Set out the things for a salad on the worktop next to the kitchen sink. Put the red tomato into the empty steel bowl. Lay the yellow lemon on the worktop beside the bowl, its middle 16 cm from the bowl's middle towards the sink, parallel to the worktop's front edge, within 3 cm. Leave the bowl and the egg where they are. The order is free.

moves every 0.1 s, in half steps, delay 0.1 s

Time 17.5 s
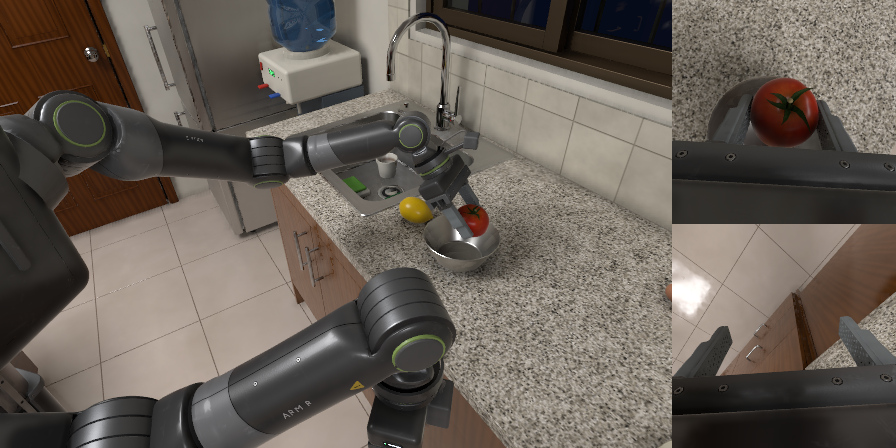C538 R504625307500600500531500595110e437596294 L551634414550580468446500416061e450602438

L488504515
hold
hold
hold
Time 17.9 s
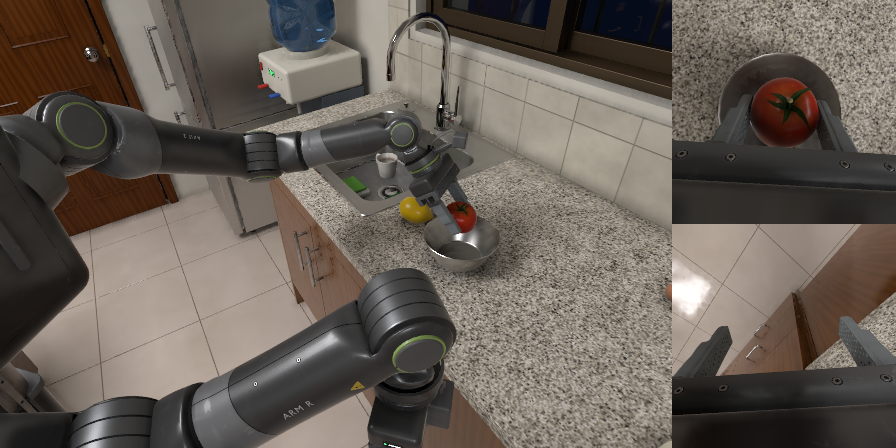C538 R504625307500600500531500595110e437596294 L548637419550581469447500415061e448601441

L500520498
L504542497
L503552496
L500550498
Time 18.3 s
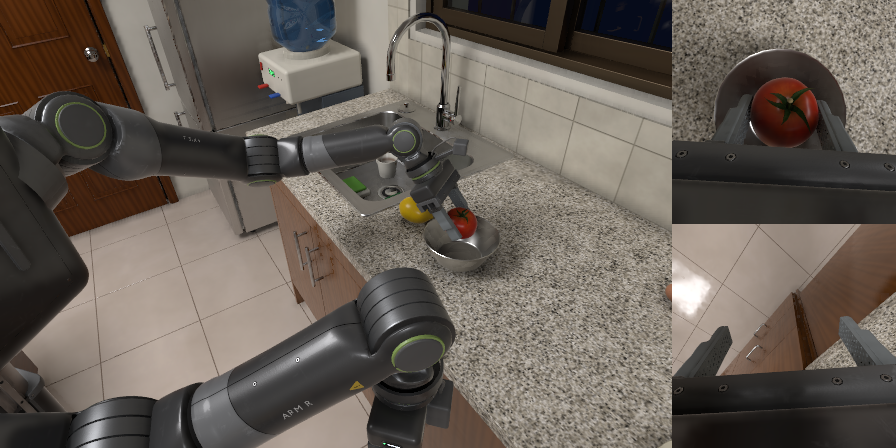C538 R504625307500600500531500595110e437596294 L549642419550581469447500415061e448603439

L496544499
L494536499
L496526499
L496518497
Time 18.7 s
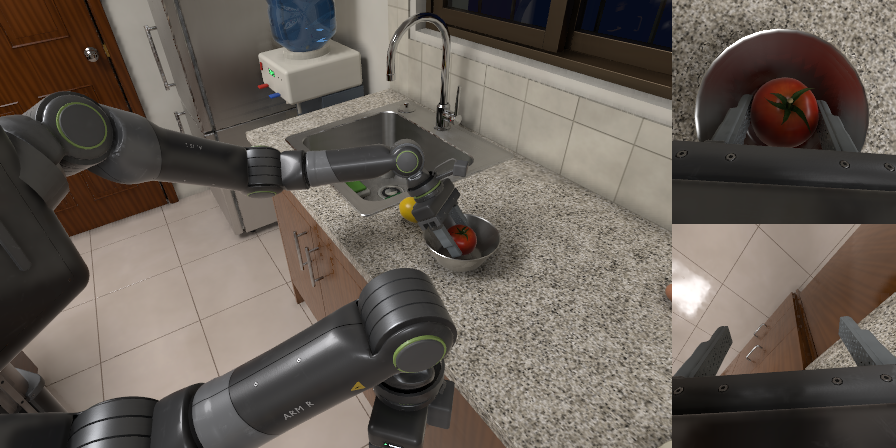C538 R504625307500600500531500595110e437596294 L549652419550581469447500415061e448607436

L496506497
L496500497
hold
hold
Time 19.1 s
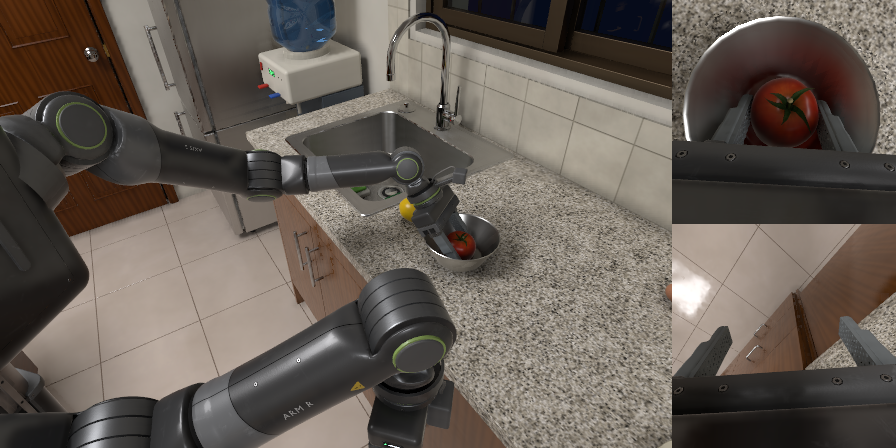C538 R504625307500600500531500595110e437597294 L549655418550581469447500415061e448608435

L496496499500500500514
hold
hold
hold
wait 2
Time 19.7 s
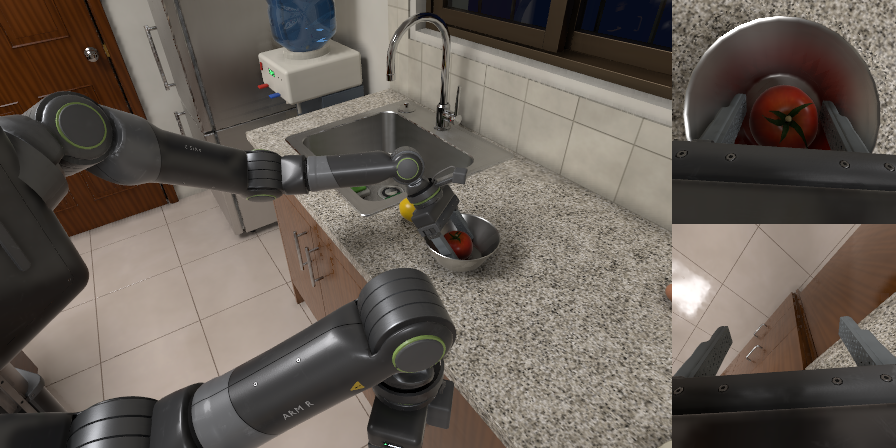C538 R504625307500600500531500595110e437596294 L549655419550581469447500415075e448608435

L496492497
L492472501
L487446506
L480420511
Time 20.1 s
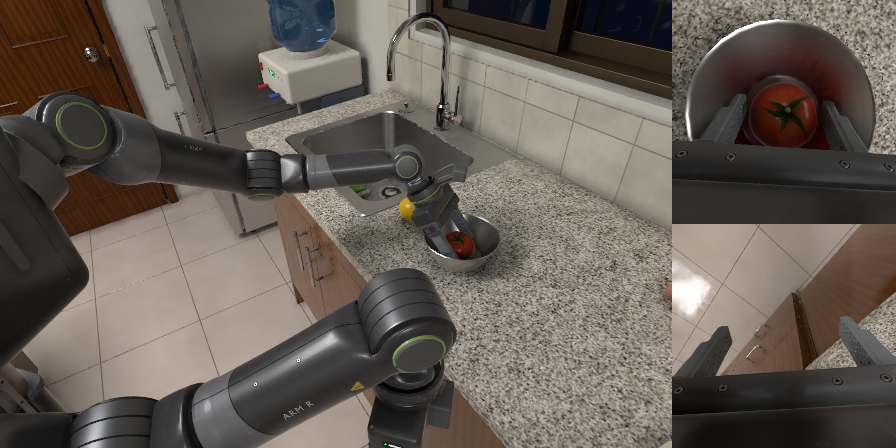C538 R504625307500600500531500595110e437596294 L549653419550581469447500415075e447607436

L474404513
L465406518
L461414521498500500500
L465430521
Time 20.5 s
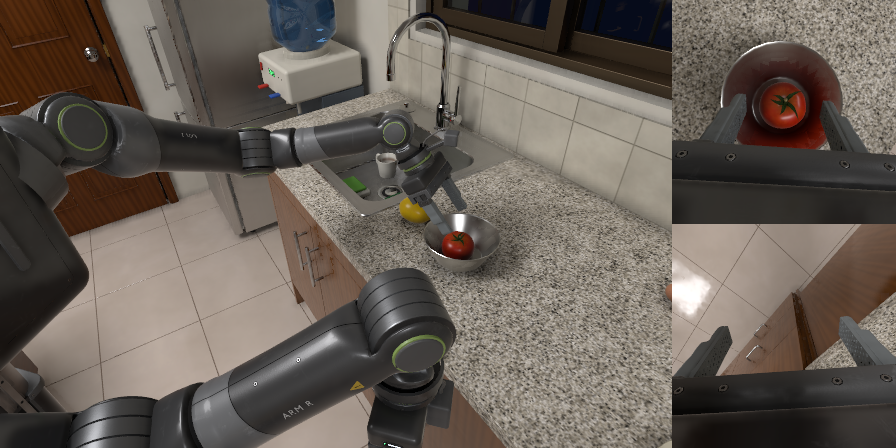C538 R504625307500600500531500595110e437596294 L544634422550581469447500415075e443599447

L472448516
L483472508
L492490501
hold
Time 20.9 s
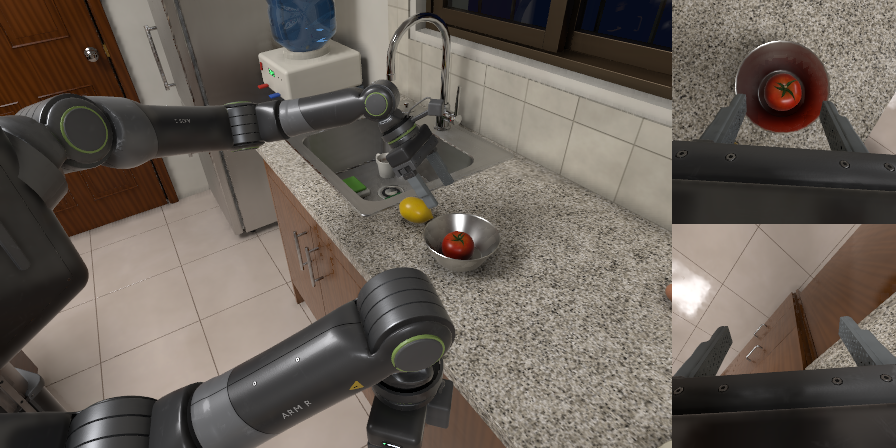C538 R504625307500600500531500595110e437596294 L538623426550581469447500415075e439590455

hold
hold
hold
hold
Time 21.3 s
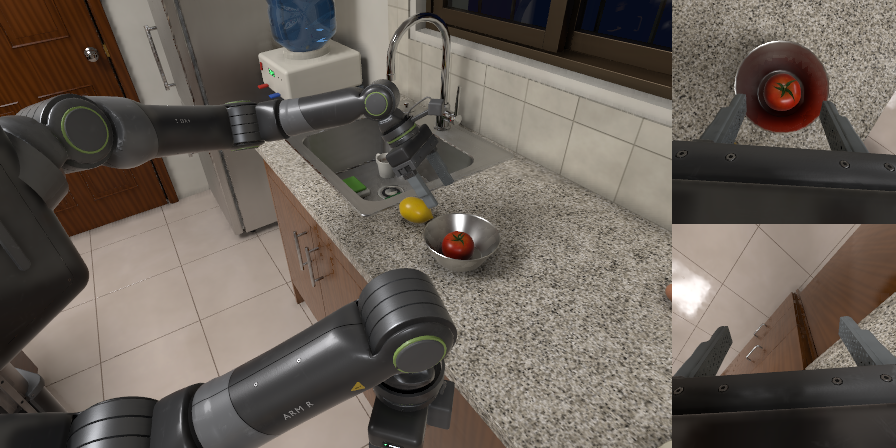C538 R504625307500600500531500595110e437596293 L538623426550581468447500415075e439590455

hold
hold
hold
hold
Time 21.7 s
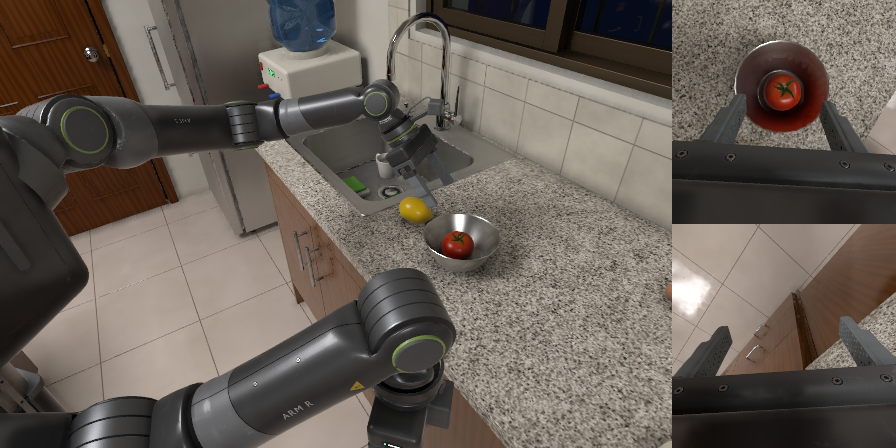C538 R504625307500600500531500595110e437596294 L538623426550581468447500415075e439590455

hold
hold
hold
hold
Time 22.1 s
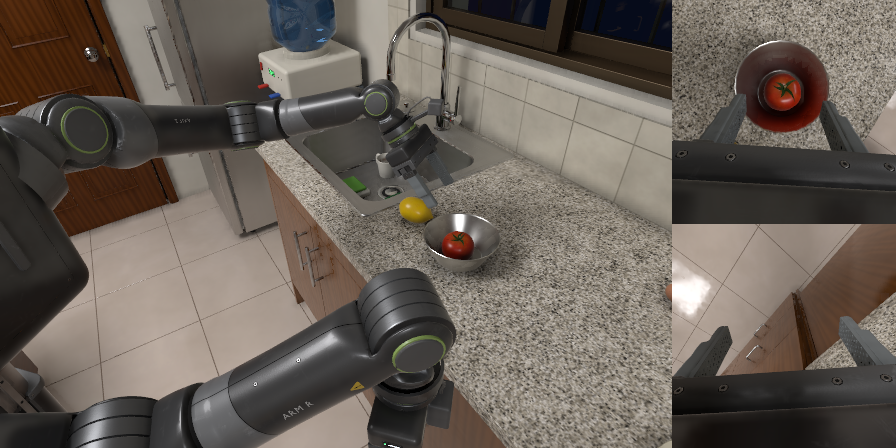C538 R504625307500600500531500595110e437596294 L538623426550581468447500415075e439590455

done
